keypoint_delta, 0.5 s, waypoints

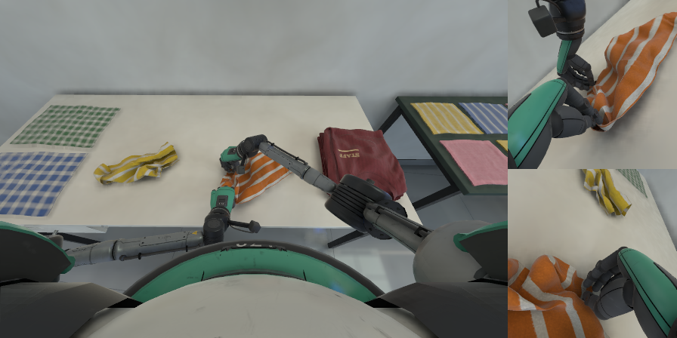R -98 619 395, -1 100 1, -95 -1 31, 5, tips 15 37 122, 22 56 125, 3 58 125, -13 61 123, -29 64 110. L -84 594 244, -1 96 29, 0 29 -96, 0, tips 10 -49 123, 21 -46 124, 6 -56 129, -13 -47 122, -27 -49 109. Base. Head 0 56. Camera 1421, 0 84 54, 100 0 0

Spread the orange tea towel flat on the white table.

R497487503522500493476499508t500488502i499513501m501511500r500509499l502508499 L500500500t509467482i498516491m499519490r500500500l500499500 B500500500 E500500
